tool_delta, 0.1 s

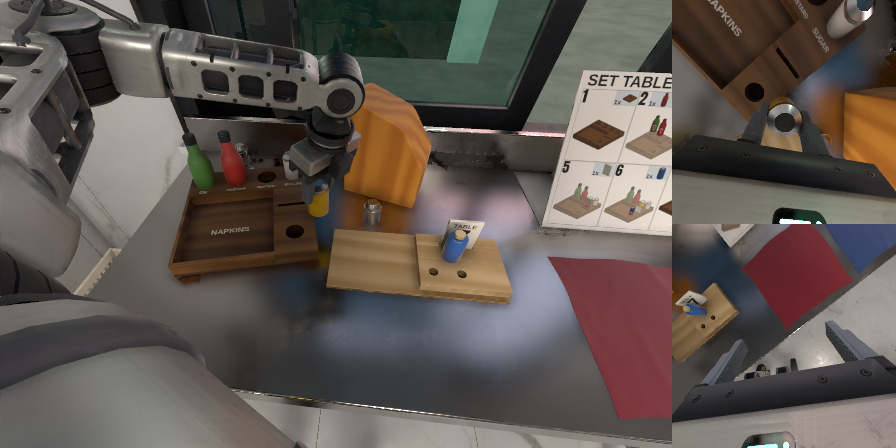R 383 215 63, 23 90 37, 85 0 -53, 110. L -34 358 419, -18 97 16, 68 1 73, 41. Base. Head 32 47. Camera 470, 0 73 68, 100 0 0

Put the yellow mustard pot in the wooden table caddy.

R500500500 L551498505502500493494 B500500500 E499500
